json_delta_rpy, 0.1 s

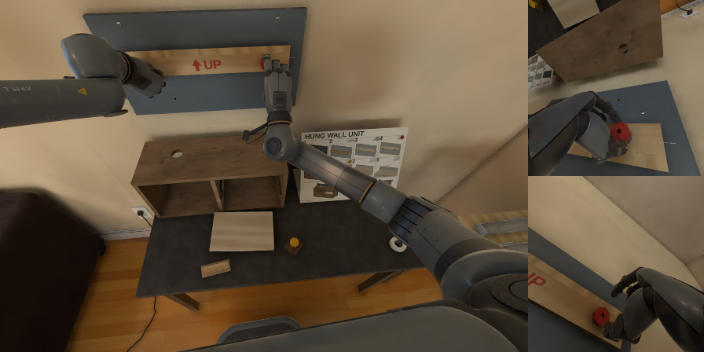R 715 -116 519, 100 -5 0, 0 -7 100, 29, tips 17 15 123, 26 77 125, 6 44 75, -13 40 66. L 765 219 518, 99 13 -7, 0 51 86, 15, tips 17 -25 124, 25 -68 125, 6 -45 64, -14 -43 57. Base. Head -9 52. Camera 125 -11 810, 61 -9 -78, -15 -99 0

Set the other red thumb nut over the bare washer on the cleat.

{"left": {"position": {"x": 0.6, "y": 0.1, "z": -0.1}, "rotation": {"roll": 1.7, "pitch": 0.0, "yaw": 0.0}, "grip": 0.00}}
